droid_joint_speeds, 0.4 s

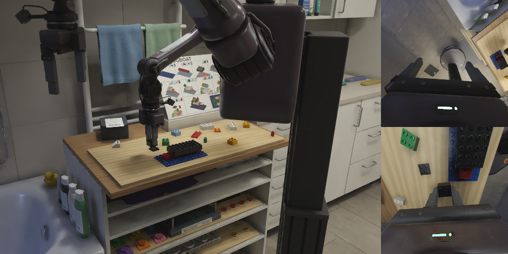R joints 89 57 -117 101 -63 -6 -97, 440 -289 83, 0 0 -100, -77 63 0, 30. L joints 149 33 -134 103 -75 44 147, 471 208 425, 0 0 -100, 0 -100 0, 110. Torso joints 850. Base. Camera 29 937 618, 19 -92 -35, -98 -21 1

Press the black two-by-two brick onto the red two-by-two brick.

[-0.03, 0.22, 0.03, 0.55, -0.09, -0.26, 0.43, 1.00, -0.01, -0.01, 0.00, -0.02, 0.00, 0.00, -0.01, 0.00, -0.001, 0.000, 0.000, 0.000]
